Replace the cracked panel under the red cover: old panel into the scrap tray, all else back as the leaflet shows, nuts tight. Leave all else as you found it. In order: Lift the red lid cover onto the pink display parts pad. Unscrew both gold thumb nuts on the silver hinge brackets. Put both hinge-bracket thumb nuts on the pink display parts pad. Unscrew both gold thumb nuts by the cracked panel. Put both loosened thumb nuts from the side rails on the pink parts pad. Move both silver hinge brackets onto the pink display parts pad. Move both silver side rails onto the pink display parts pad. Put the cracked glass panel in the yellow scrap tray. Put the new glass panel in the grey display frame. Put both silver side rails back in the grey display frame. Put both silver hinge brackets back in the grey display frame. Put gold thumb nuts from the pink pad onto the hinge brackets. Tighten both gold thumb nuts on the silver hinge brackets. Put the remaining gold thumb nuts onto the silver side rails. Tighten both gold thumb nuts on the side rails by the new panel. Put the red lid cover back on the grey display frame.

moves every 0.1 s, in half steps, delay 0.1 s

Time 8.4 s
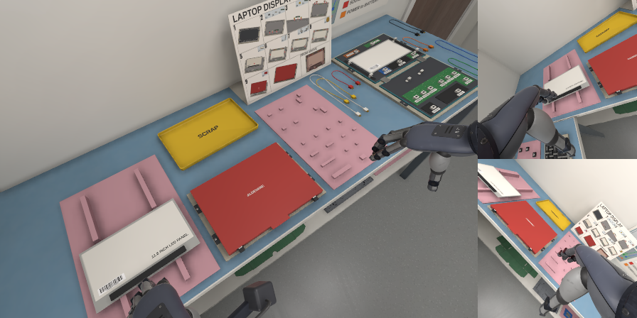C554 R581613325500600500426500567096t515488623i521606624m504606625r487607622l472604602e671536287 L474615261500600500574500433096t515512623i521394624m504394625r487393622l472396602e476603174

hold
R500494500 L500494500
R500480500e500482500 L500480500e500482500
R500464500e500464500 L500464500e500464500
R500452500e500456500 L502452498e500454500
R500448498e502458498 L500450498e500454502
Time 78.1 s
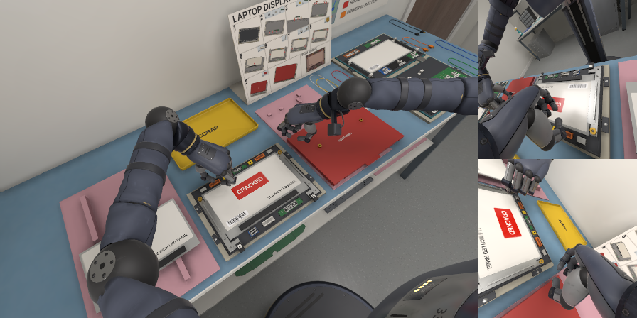C554 R533647375496600502408496539007t517531607i518563608m506544574r491540566l479539560e639597357 L477647337504600499405504532006t518468606i518437608m506456574r490459566l479461560e456596272

R457524480502510504500 L445524471496532500500
R486536491500504502500 L477534487498514502500
R500526498 L496528496
hold
hold
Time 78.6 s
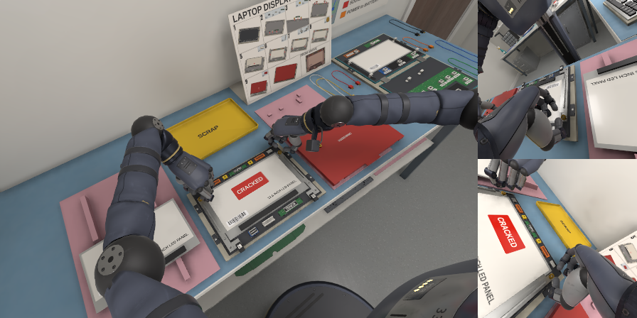C554 R525653371495600503411494544007t517531607i518563608m506544574r491540566l479539560e630604358 L467653332505600497414506550006t518468606i518437608m506456574r490459566l479461560e458596274

L498500498
hold
R500500500
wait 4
R500510500 L500510500
R500520500 L502520500
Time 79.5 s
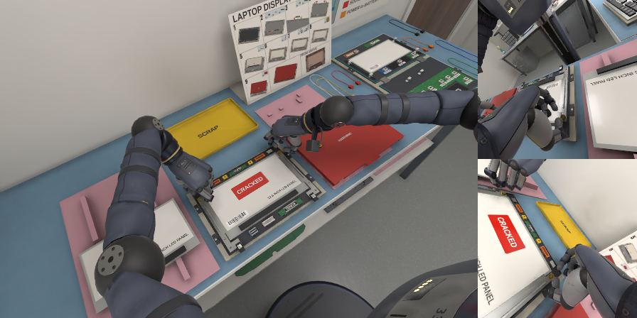C554 R525653371494600503411494544007t517531607i518563608m506544574r491540566l479539560e630604358 L467653332505600497414506550006t518468606i518437608m506456574r490459566l479461560e458596274

R500524500 L502524500
R500522498 L502522500
R500512498 L502514500500500498500
hold
hold
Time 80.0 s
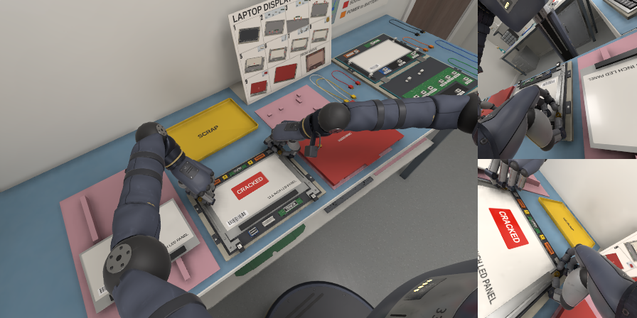C554 R525658371494600503411494544007t517531607i518563608m506544574r491540566l479539560e630606357 L467658332505600497414506550006t518468606i518437608m506456574r490459566l479461560e459599275

hold
hold
R500500502
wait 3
R500498500500498500500t500505499i501495500 L500500500500498500500t500495500i500505500
R498498500500496500500 L500500500500496500500
R498500500500496500500t500505500 L500500498500496500500i501505500
R500500500500492500500t500501500i500495500 L500500498500492500500t500501500i501505500
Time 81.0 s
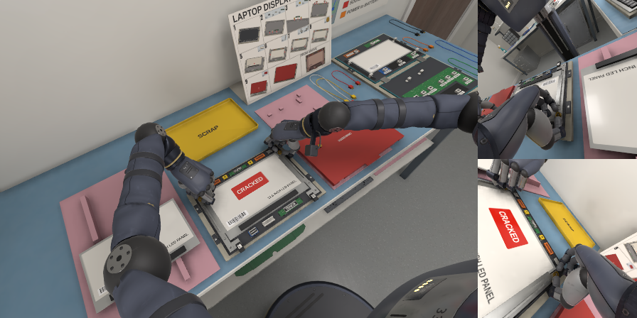C554 R525658371494600503410494543002t518534606i519559608m506544574r491540566l479539560e630606357 L467658332506600497413506549001t518465606i518441608m506456574r490459566l479461560e459599274

R500502498500468498500t500497500i500495500e501462514 L500500500500468500500t500503500i501505500
R498502498500444498500t500497500i500498500e493434524 L500500500500444500500t500500499i500502499
R498504500500436500500t501502498i501497498m500500499r499501500l500501499e487436523 L496502500500434500500t500497498i500502498m500500498r500500499l500500499e453512434
R500504500500436500500m500500498r499501498l500501498 L496500500500434500500t500495498i500504497m500500497r500500498l500500498
R500502500500436500500t500504498i500497498m500500497 L498500500500436500500t501496499r500500497
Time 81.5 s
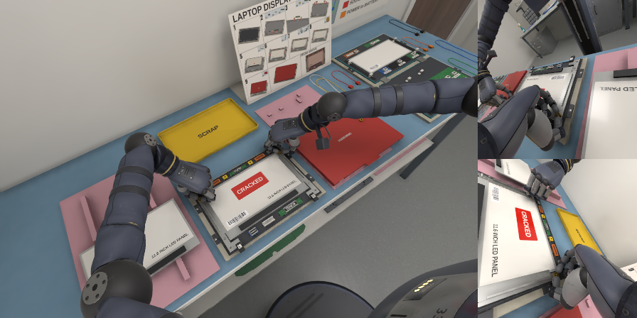C554 R524658371495600501401495515002t517532606i519556608m506544574r491540566l479539560e629595361 L467658332506600498403506521001t517467606i519444608m506456574r490459566l478461560e452601264

R500502500498434500500t500503499m500500497r500500498l500500498 L498500500502434500500t501497499i501505498m500500498l501499498
R500502498498424500500r500500498 L496502500502424500500
R498502498500412500500 L496502500502414500500m500500499r500500499e466502411
R498502498500410500500 L496502498500412500500l500500499
R500502498500414500500t500503499i501495498m500500499 L496502498500414498500
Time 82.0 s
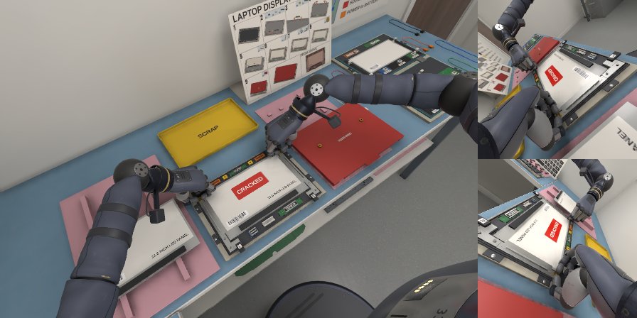C554 R524658371495600497413494451001t518535606i519556607m507544571r490540563l478540557e617598363 L467658332505600502410505456001t518466606i519444608m506456571r490459563l479460557e442604244

R500502498500418500500e412498500 L498502498502418500500
R500502498500424500500t500505498i501494497m500500499r500501499l500500499 L498504496502424500500e492500456
R500502498500426498500 L500504496500428500500e506532466
R500502498502420498500t500506497i501493496m500500498r500501498l501501498 L502504498500422500500e525570475
R500502498502416498500 L500504498500414500500e538586488
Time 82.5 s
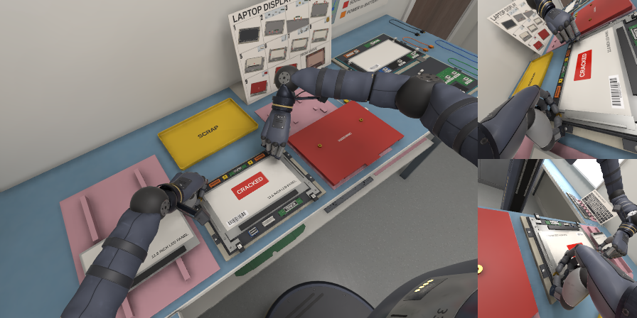C554 R524657370498600494479494402001t517534606i519556608m507544570r490541562l478540556e594597362 L466658332502600505472506404000t517465606i519443608m506456570r490459562l478460556e439605230

R500502500500436498500t501508497i502492496m500500498 L498502498502434500500
R500502500500470500500 L500502498500468502500
Rt501509496i502490495m500500498r500500498l500500499 L500502500
hold
Rt501510495i501489494l500500499 Lt500497499
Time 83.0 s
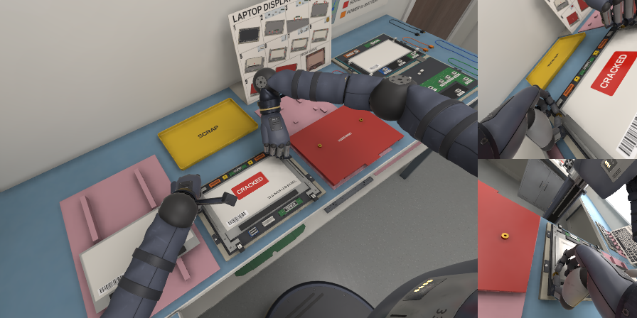C554 R524657369501600494524494403000t518535606i520556608m507544567r490541560l479540554e581596359 L466658332499600506518506402000t518465606i519444608m506456570r490459562l478460556e444616228

R500502502500500498500t501505498i501495498r500501500 L500502500500500500500t500499500i500502499
R500502502500498498500t501500500i501500500m500500501r500500501l500500501 L500502498500498500500t500501500i500499500
R500502502502520500500t500498500i500502500 L500502498500520500500t500502500i500498500
R500502504502558500500t500496501i500503500 L502502500498558500500t500504501i500497500e474452495
R500500504500578500500t500496500i500503500 L502500502498580500500t500501500e462418506
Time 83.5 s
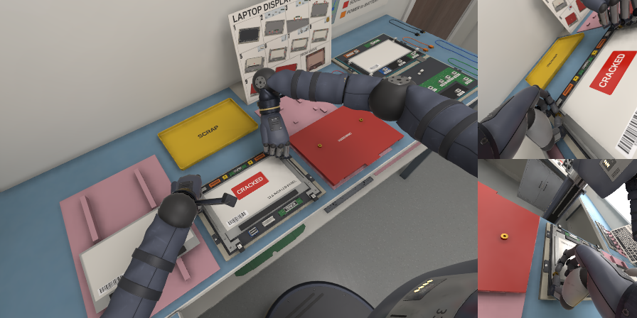C554 R524657370501600494518494402001t518534606i520556608m507544567r490541560l478540554e582596360 L466658332500600506512506401002t518466606i519442608m506456570r490459562l478460556e444616228

R502498504500580500500t500499500i500502500 L498496502500580500500e471424517
R502496502500576502500i500503500m500500501r500500501 L496494502502574500500
R500498500500576502500i499502500m500500503r500500502l501500501e590502508 L498496502502574498500i499498500m500500502r500500502l500500501
R500498500500582502500t500501500m500500504r500499503l500500502 L500496502502580498500
R502498502498586502500m500500505r500499503 L502498502500586498500m500500502r500500502l500500502
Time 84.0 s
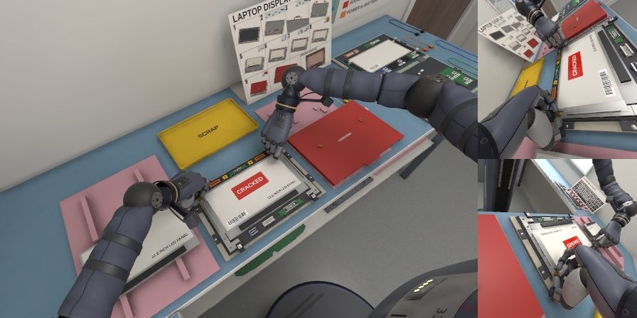C554 R524657370498600496449495414005t518532607i519561608m507544568r490541561l478540555e604598363 L466658332503600504444505418004t517467606i518440608m506456571r490459563l478460556e439603233

R504500502498586502500i499500500r500499503l500500502 L504498504500586500500m500500502r500500502
R502500502500584502500m500500503e572470497 L502498504500584500500
R502500498500580500500r500500502l500500502 L500498502500580500500t500500501l501500501
R502498498500572502500 L502502500500572500500m500500501
R502500498500564502500e530492495 L502502498500564500500
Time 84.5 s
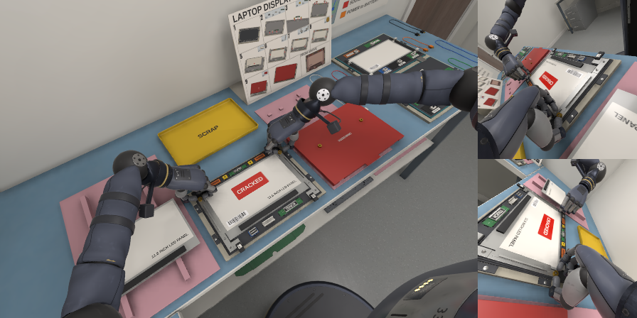C554 R525657371495600499403495475005t518533607i518561608m507544574r490540565l478540558e625593362 L467657332506600501402507482005t517467606i518438608m507457573r490459565l478460558e446603254

R502500498500562500500r500500501l501499501e522518491 L500502500500562502500
R500502496500566500500e515544485 L500502500500566502500l500501501
R500502498500570502500e507568478 L502502500498570502500
R500500502502568502500e497574476 L502502500498566502500
R502500504502544500500 L500500500500542502500
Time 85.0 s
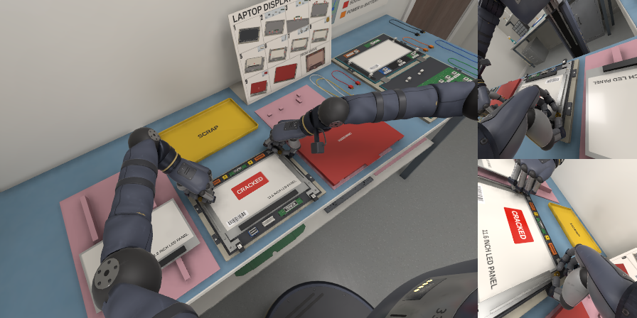C554 R525658371495600502407494536005t518533607i518561608m507544574r490540566l479539559e630600359 L467658332507600498410507543005t518467607i518438608m507457574r490459566l479461560e458599272

hold
L498500498500502502500
hold
R500502500500500500500
Rt500504500i501496500 Lt500496500i501505500
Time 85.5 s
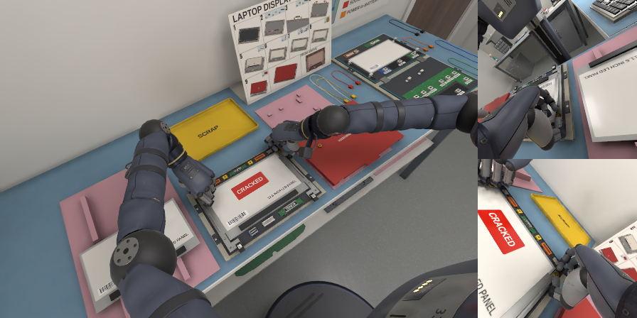C554 R525658371495600503416494553005t518533607i518561608m507544574r490540566l479539559e629606357 L467658332505600497419506559005t518467607i518438608m507457574r490459566l479461560e461598277

R500500500t500505500i501495500 L500500500500498500500i501506500
R500498500500496500500i501495500 L500500500500496500500
Rt500498500i500495500 L500500500500496500500t500502499i500503499
R498500500500490500500t500502498i500496498r500500499 L500502500500490500500t501498497i501504497m500500499l500499499
R498502498500466498500t500502497i500497497m500500498r500500498l500500498e504476508 L500502500500466500500m500500498r500500498l500499498
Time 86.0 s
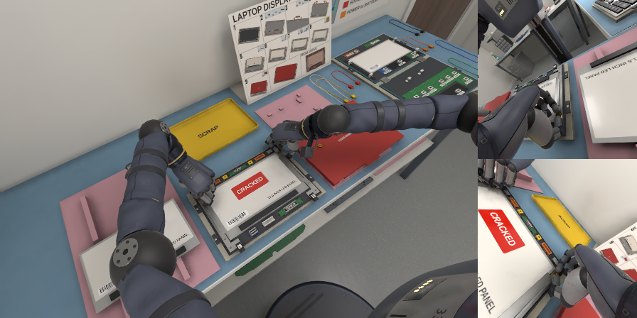C554 R525658371495600503415494552000t518535607i519557609m507544574r490540566l479539559e629606357 L467658332505600497418506557001t517465607i518442609m507457574r490459566l479461560e461598276

R498504498500440498500t500505497i501496497m500500497r500500497e503444518 L498500500500442500500m500500497r500500497e455510446
R498502498500430500500t501504498l500500498e495432522 L498500500500430500500t500497499m500500497l501500498
R500500500498432500500t501505499m500500498r500501498l500500498e489450517 L498500500500432500500i500504498r500500498l501500498
R500500500498436500500i501495498m500500498r500501498 L498500498500436498500t500496499i500505498m500500498
R498500500500438502500t501505498m500500498r500501498l500501498 L498500500502436498500t501495499m500500498r500499498l500499498
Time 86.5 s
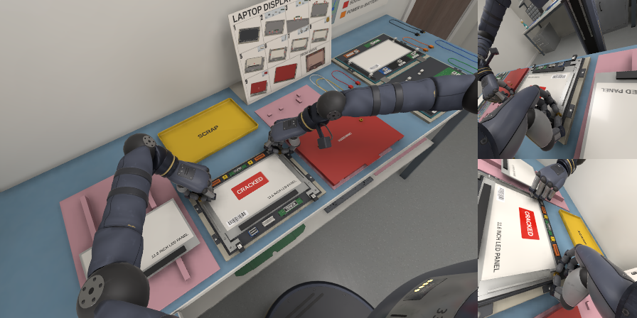C554 R525658371495600501401495510000t517535606i519557608m507544571r490540563l479539557e628594361 L467658332505600499402506517000t518465605i519443608m507457571r490459563l479461557e451601263

R498502500500430502500 L498502500502428500500t501494498i501506497m500500498r500499498
R498502498500418500500 L498502498500418500500e462504414
R498502498500414500500i501494497m500500498r500500499 L498502498500414500500i501507496m500500498r500500498l500500499
R498502498500414500500e418508506 L498502498500414500500t501493497l500500499
R500502496500414500500 L498504498500416500500
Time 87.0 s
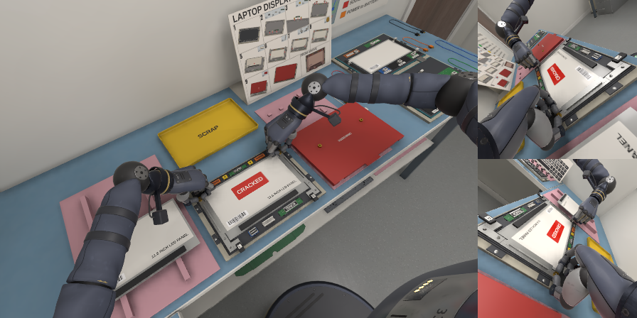C554 R524658371495600497421494439000t518535606i519557608m507544569r490541561l478540555e616598363 L467658332504600503418505444000t518465606i518443608m507456568r490459560l478460555e441603242

R500502498500418498500 L498504498502420500500t501492497i502508496m500499499r500499499l501500499
R500502498500424498500 L500504496502426500500e496508460
R500502498500424500500 L502504496500426500500e513544469
R502502498500418500500 L502504498500420500500e529576481
R502502498502420498500 L502504498500420500500i501509495m500500499r500500499l500499499e540586494
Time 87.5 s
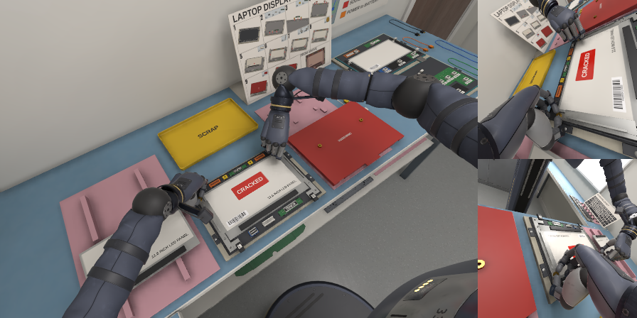C554 R524658370498600494484493401000t518535606i519556608m507544567r490541561l478540555e592597362 L466658332501600506478506403000t517465606i520443608m507456566r490458559l479460554e439605229

R502502500502448498500 L500504498500446500500
R500502500502480498500 L500504500500478502500
hold
hold
R500502502500498500500t500505498i500496498 L500504500498498500500t501493497i501508496
